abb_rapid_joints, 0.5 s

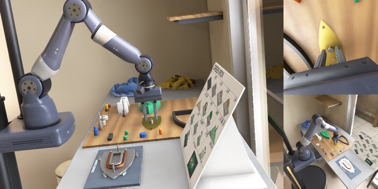R joints 5 45 86 0 50 85, 530 -37 838, 0 0 -100, -100 0 0, 31. Torso joints 467. Base. Camera 591 -1496 1269, -6 97 -22, 99 3 -12
MoveAbsJ [4.7,44.6,85.8,0.3,49.6,85.3], vmax, fine, tool0;
g_MoveTo 30.6;
Set_torso [467.3];
Set_base [0.0,0.0,0.0];

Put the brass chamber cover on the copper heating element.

MoveAbsJ [4.7,46.0,86.0,0.3,48.0,85.1], vmax, fine, tool0;
